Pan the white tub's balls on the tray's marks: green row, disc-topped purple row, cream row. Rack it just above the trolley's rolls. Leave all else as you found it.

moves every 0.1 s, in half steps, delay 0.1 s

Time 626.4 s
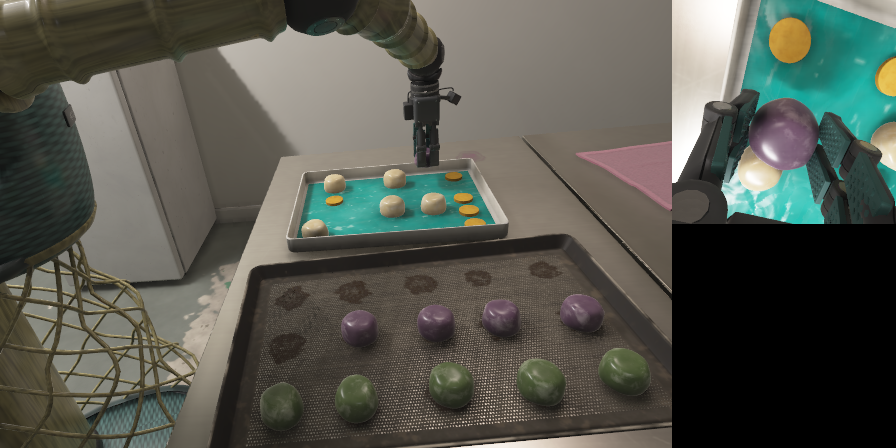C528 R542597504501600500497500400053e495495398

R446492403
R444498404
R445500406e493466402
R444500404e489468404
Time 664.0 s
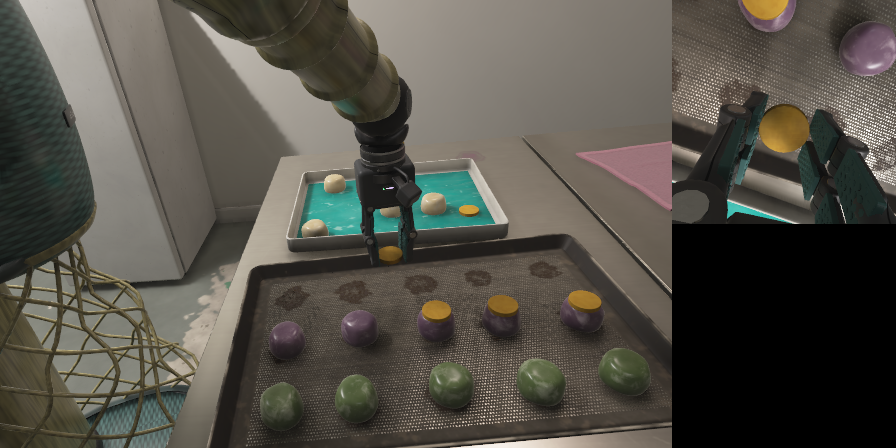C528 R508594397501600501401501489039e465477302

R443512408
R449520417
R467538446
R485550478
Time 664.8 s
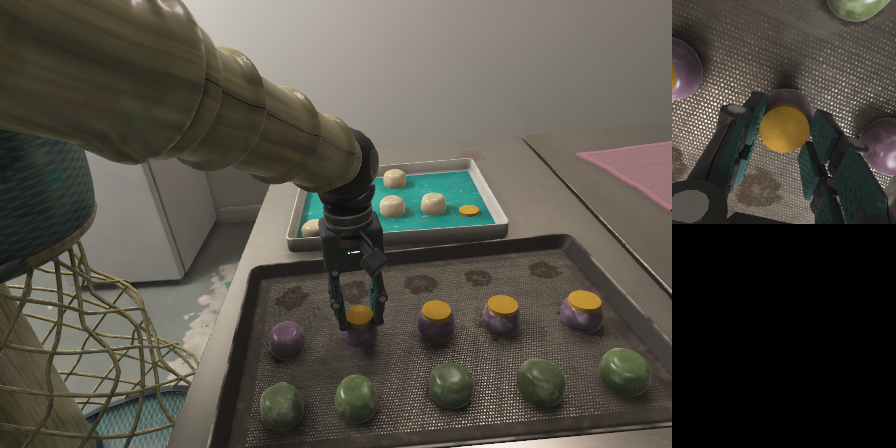C528 R498605379500600500401500490039e453486287

hold
hold
R501502504500500500512
Re499508498
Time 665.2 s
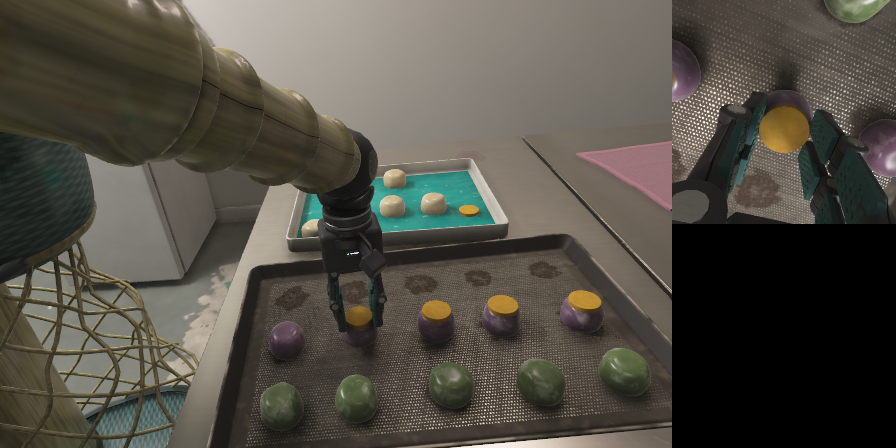C528 R497605379500600500401500490040e453486287

hold
hold
R501494502
R501484502
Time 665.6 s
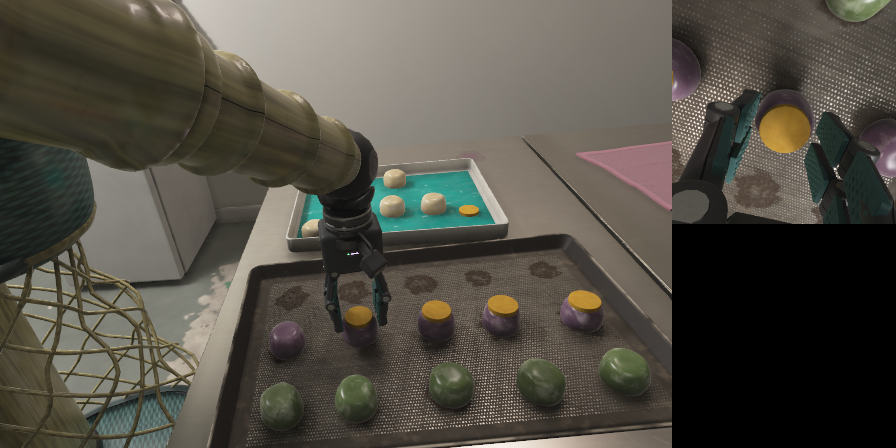C528 R497605379500600500401500490051e452486286

R505466507
R513446517500498500500
R528446539498496501500
R547468566498494501500
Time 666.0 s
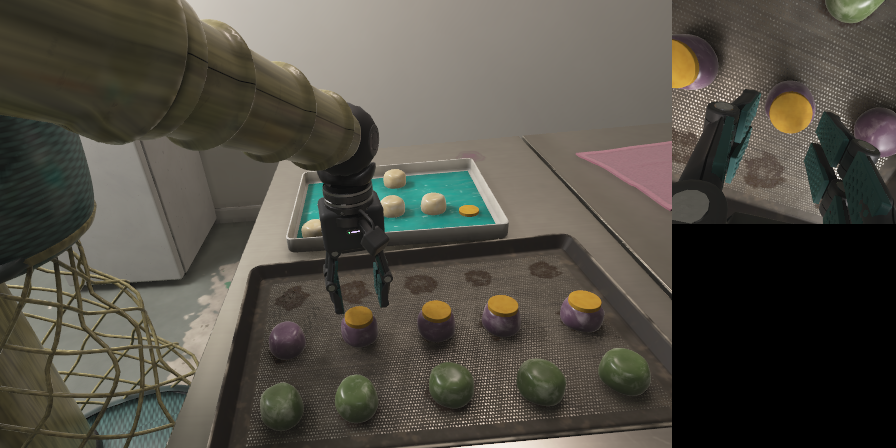C528 R500595383500600500401500488051e453482288

R563488585498492501500
R567498590500492500500
R561498582500488500500
R553498572502482499500
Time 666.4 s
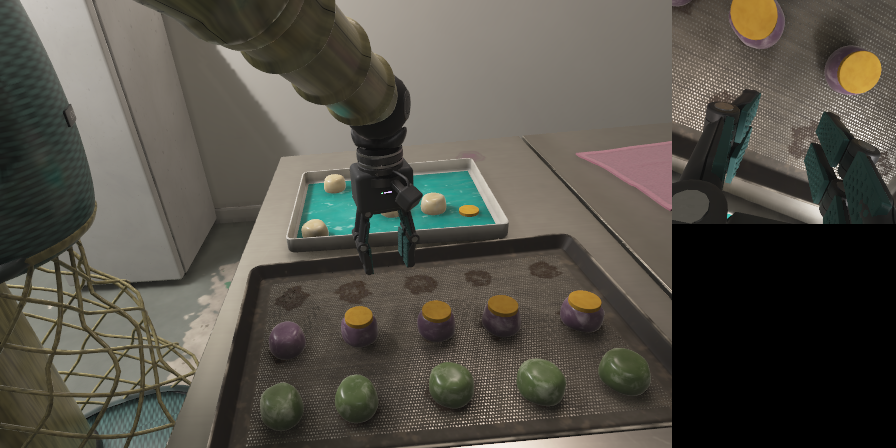C528 R513593401500600499402500481051e468475308

R545498562502476499500
R538500554500470500500
R536500550500466500500
R536502550502464499500
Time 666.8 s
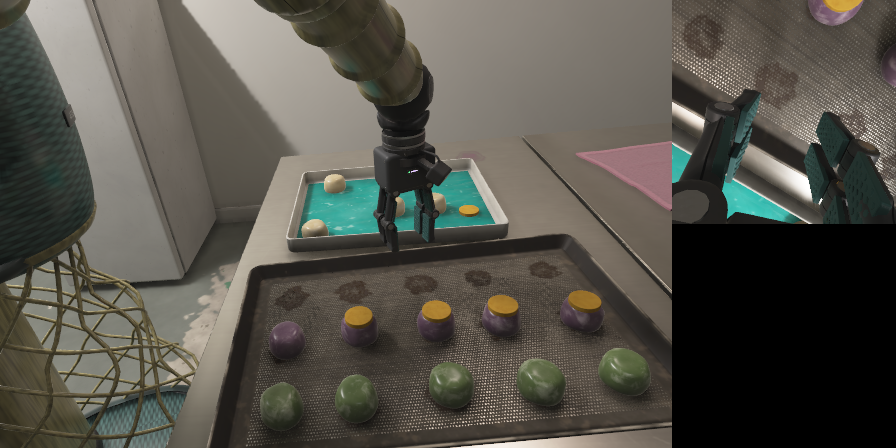C528 R521592412499600499407499464051e475474318

R540500553502464499500
R540502555500464500500
R541502557499464498500
R539504556499464498500
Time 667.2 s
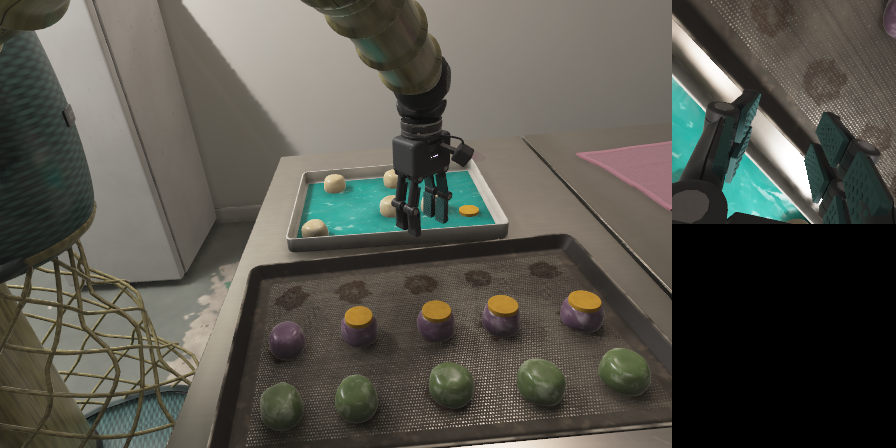C528 R530593424499600499422499437051e482476332

R540500555502464499500
R539502551502466499500
R536502550500466500500
R533504547500464500500
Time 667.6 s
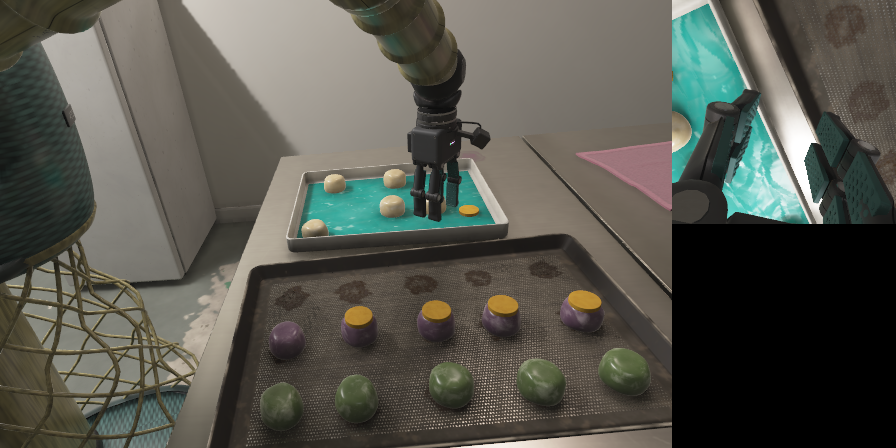C528 R537593434499600500439500421051e486478340

R539502556501470497500
R549506567499482498500
R559506580500490500500
R561508588500492500500
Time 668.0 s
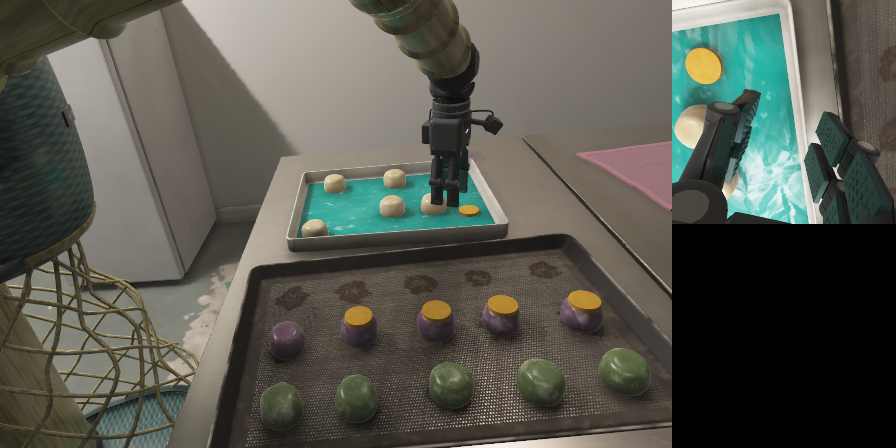C528 R548593449499600500455499410051e492484357

R560510584499494498500
R555512576501494497500
R540518555
R524524529
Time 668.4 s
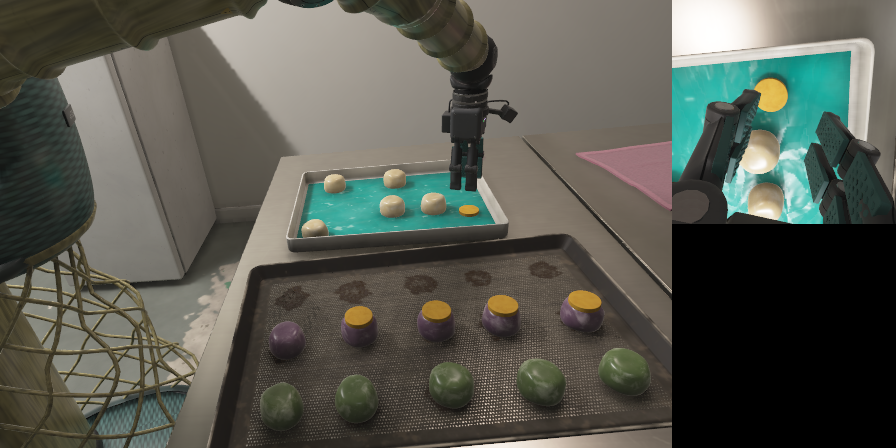C528 R559595465499600500460500409051e496491375

R511522511499500498500
hold
R501504502
hold
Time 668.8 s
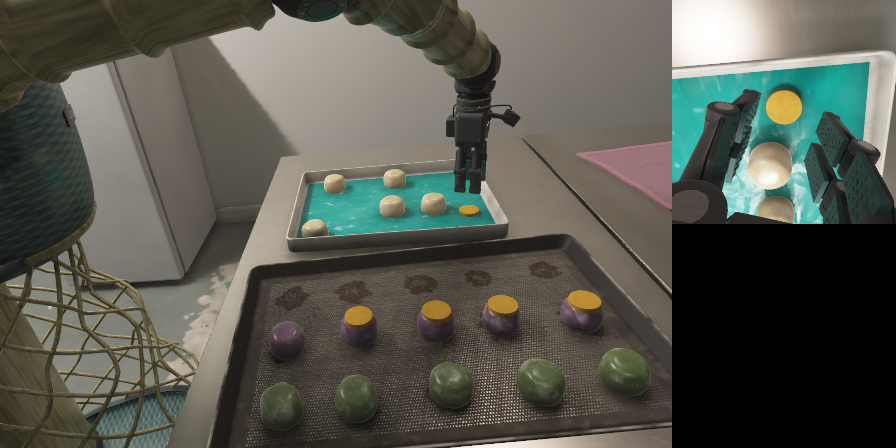C528 R560598466500600500460500409051e496493377

R501502502
R501506502
R501516502
R503534501
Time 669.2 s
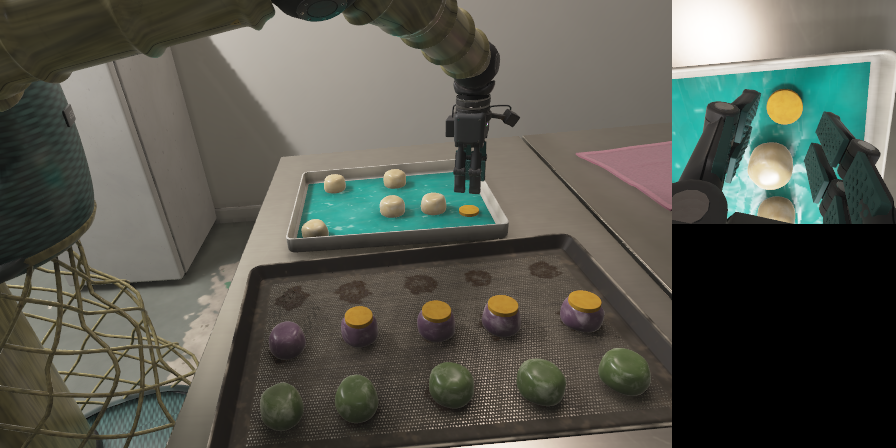C528 R560599466500600500460500409051e496493377

R503552501
R503556501
R501550502
R499538503
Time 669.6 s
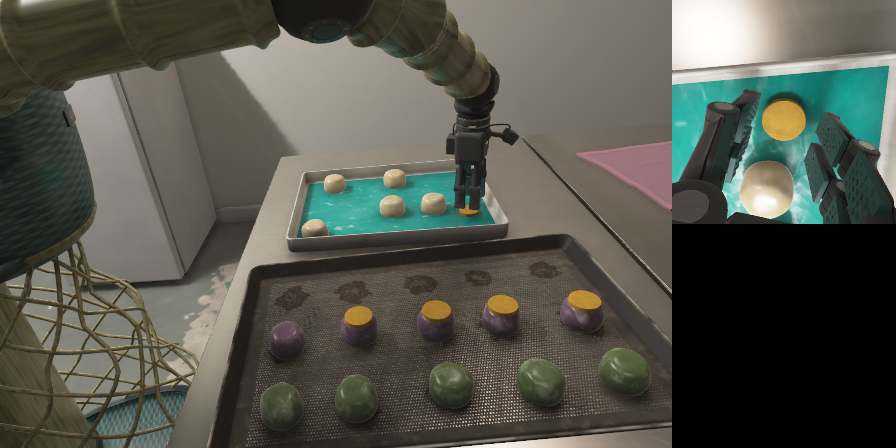C528 R560610466500600500460500409051e497500379

R499526503
R501516502
R503508501
hold
